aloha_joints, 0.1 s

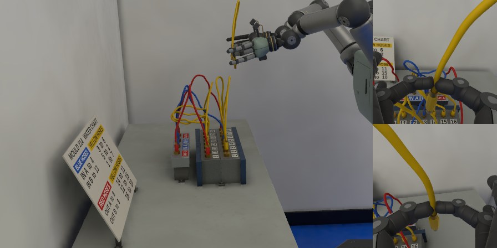R joints 149 38 -121 119 -58 -34 -104, 660 -173 455, 98 0 -19, 0 -100 0, 0, tips 0 -10 127, 23 77 145, 0 7 129, -23 78 145. L joints 147 17 -116 110 -66 -30 -88, 660 52 458, 98 -1 -20, 0 -100 0, 0, tips 0 9 127, 23 -78 145, 0 -8 130, -23 -78 145. Torso joints 622. Base. Camera 677 1827 726, 9 -95 -30, -100 -8 -5
[2.568, 0.290, -2.020, 1.923, -1.152, -0.528, -1.537, 0.00, 0.000, 0.009, 0.127, 0.023, -0.078, 0.145, 0.000, -0.008, 0.130, -0.023, -0.078, 0.145, 2.607, 0.656, -2.111, 2.081, -1.008, -0.594, -1.815, 0.00, 0.000, -0.010, 0.127, 0.023, 0.077, 0.145, 0.000, 0.007, 0.129, -0.023, 0.078, 0.145, 0.622, 0.000, 0.000, 0.000]

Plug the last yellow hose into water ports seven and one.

[2.566, 0.290, -2.020, 1.921, -1.151, -0.527, -1.537, 0.00, 0.000, -0.006, 0.117, 0.023, -0.078, 0.145, 0.000, 0.018, 0.109, -0.023, -0.078, 0.145, 2.606, 0.657, -2.112, 2.081, -1.006, -0.594, -1.818, 0.00, 0.000, 0.005, 0.117, 0.023, 0.077, 0.145, 0.000, -0.019, 0.110, -0.023, 0.077, 0.145, 0.622, -0.045, 0.023, 0.030]
